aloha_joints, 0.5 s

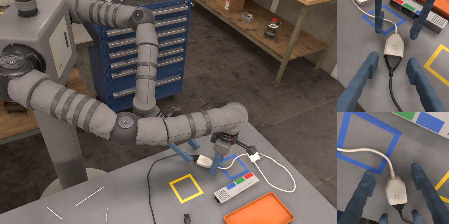R joints 77 24 -72 45 -142 113 8, 693 -271 888, -5 3 -100, -42 -91 0, 65. L joints 97 -15 -128 83 -164 60 98, 602 -227 895, 74 -34 -57, -42 -91 0, 50. Camera 484 -916 1747, 2 73 -69, 100 2 5
[1.689, -0.257, -2.237, 1.446, -2.864, 1.055, 1.713, 0.41, 1.340, 0.411, -1.256, 0.785, -2.479, 1.964, 0.133, 0.52]

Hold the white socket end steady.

[1.896, -0.174, -2.163, 1.744, -2.818, 1.185, 1.722, 0.57, 1.475, 0.417, -1.312, 0.779, -2.463, 2.092, 0.065, 0.56]
